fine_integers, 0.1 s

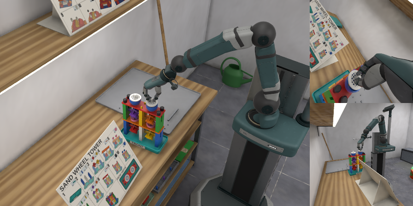R 304 -455 314, -1 0 -100, 46 -89 0, 6, tips 16 36 124, 21 57 125, 4 56 126. Base. Camera 1272 234 1332, -62 -43 -66, -59 81 3
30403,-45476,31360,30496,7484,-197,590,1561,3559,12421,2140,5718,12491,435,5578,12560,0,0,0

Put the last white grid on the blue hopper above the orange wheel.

29977,-45626,31203,30512,7418,-196,0,1497,4319,12183,2095,5267,12329,388,5204,12468,16,0,-4
